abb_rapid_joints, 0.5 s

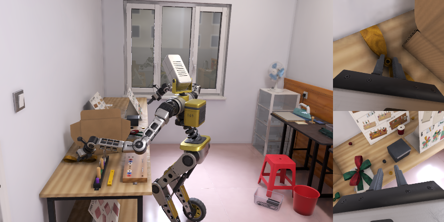R joints 107 80 -98 130 -114 61 47, 464 -282 249, 70 12 -71, 17 -99 0, 32. L joints 16 45 9 69 -116 61 -39, 526 523 19, 66 -14 -74, -22 -98 -1, 23. Torso joints 320. Base. Camera -670 1739 800, 42 -87 -26, -90 -44 3
T_ROB_R: MoveAbsJ [106.8,80.2,-98.3,129.7,-113.8,61.0,47.1], vmax, fine, tool0;
T_ROB_R: g_MoveTo 31.5;
T_ROB_L: MoveAbsJ [15.9,45.0,8.9,68.8,-116.3,61.1,-39.1], vmax, fine, tool0;
T_ROB_L: g_MoveTo 23.2;
Set_torso [320.3];
Set_base [0.0,0.0,0.0];

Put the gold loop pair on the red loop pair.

T_ROB_L: MoveAbsJ [11.7,50.0,16.6,77.2,-112.1,68.1,-36.4], vmax, fine, tool0;
T_ROB_L: g_MoveTo 0.1;
